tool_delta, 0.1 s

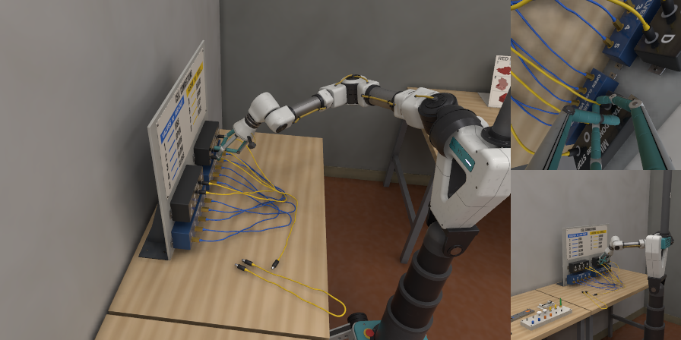R -107 901 1244, -56 83 8, -82 -56 10, 25, tips 0 41 169, 8 3 199, -6 3 199. Base. Camera 1052, 2 61 79, 100 -3 0

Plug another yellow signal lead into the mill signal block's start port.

R500499500500500500496t500500500i507504500m493504500 B500500500
